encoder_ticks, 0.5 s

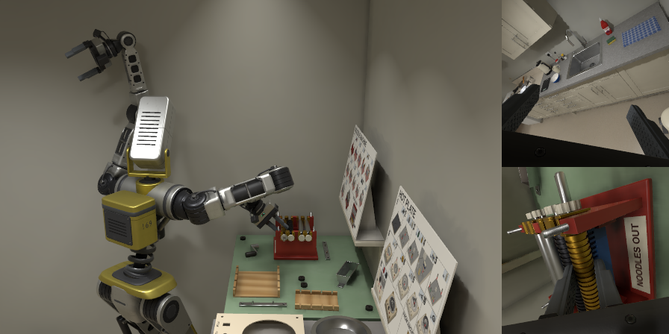R joints 114 44 -131 121 -123 94 -134, 447 -317 961, 40 -63 -67, -36 56 -74, 23. L joints 150 -9 12 43 14 104 120, -21 277 1624, -78 47 -42, 59 31 -75, 110. Torso joints 407. Base. Camera -1197 -1330 1806, 78 55 -29, 58 -82 -1
3345,2546,553,3430,649,3121,525,23,3756,1946,2181,2532,2211,3232,3408,110,407,0,0,2048

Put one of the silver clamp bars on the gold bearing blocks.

3346,2546,554,3432,651,3123,526,38,3756,1946,2181,2533,2211,3232,3408,110,407,0,0,2048
